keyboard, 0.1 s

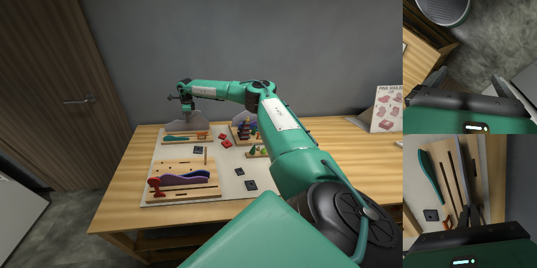R -82 458 692, -1 100 0, -8 0 100, 6. L -513 310 19, 0 100 0, -82 0 -57, 110. Base. Head -34 39. Camera 566, 0 63 77, 100 0 0

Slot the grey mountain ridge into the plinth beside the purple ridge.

R> r2 x6
